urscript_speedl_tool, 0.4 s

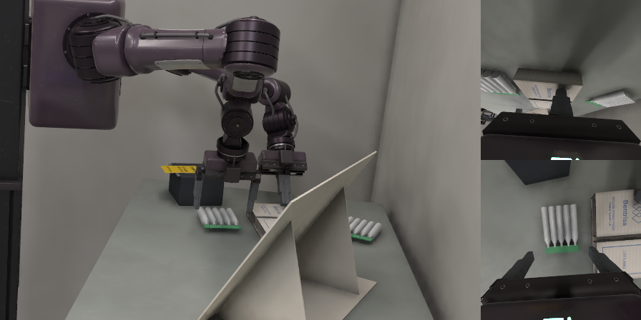R 20 552 1690, -4 98 20, 98 0 20, 110. L 166 572 1822, 13 78 -61, 98 0 20, 0. Base. Camera 617, 3 26 97, 99 -10 0

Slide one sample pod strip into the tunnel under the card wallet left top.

speedl(in_tool([-0.019, 0.004, 0.087, 0.00, 0.00, 0.03]), a=5) # right
rq_move(14) # right
speedl(in_tool([0.000, 0.000, 0.000, 0.00, 0.00, 0.00]), a=5) # left
rq_move(255) # left
set_base([0.000, 0.000, 0.000])
